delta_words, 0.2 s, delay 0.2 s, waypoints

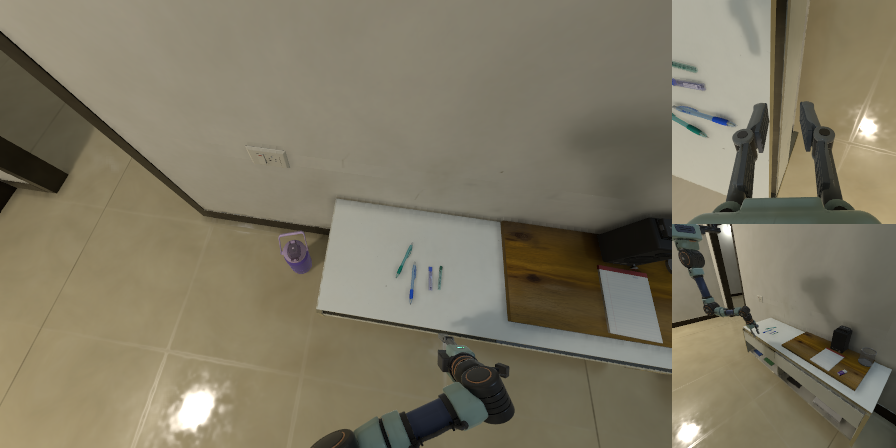R 302 796 -55, 7 96 29, -5 29 -96, 32. Base. Camera 865, 0 93 36, 100 0 0

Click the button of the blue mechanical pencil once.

R left 13 away 28 tipaway 6 cw 22 tipleft 7
